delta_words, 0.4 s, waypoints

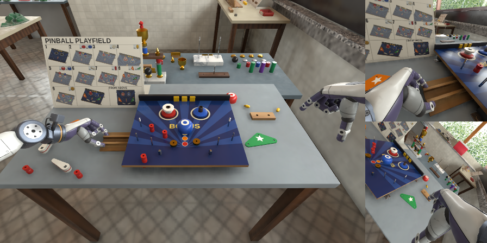R 362 327 340, 0 100 0, -32 0 95, 72, tips 15 -12 123, 15 106 123, 6 43 75, -10 40 66, -21 39 59. L -295 514 441, 64 77 1, 0 0 -100, 23, tips 16 -18 124, 15 -67 125, 6 -45 63, -10 -42 56, -22 -41 51. Base. Head -13 44. Camera 1334, 0 70 72, 100 0 0

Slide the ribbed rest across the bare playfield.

R right 0 tipaway 0 close 1t500500501i500500500m500500500r500500500l501500500 L left 50 away 30 ccw 1 close 15t501476494i504523493m500500500r499499499l501500501 B500499500
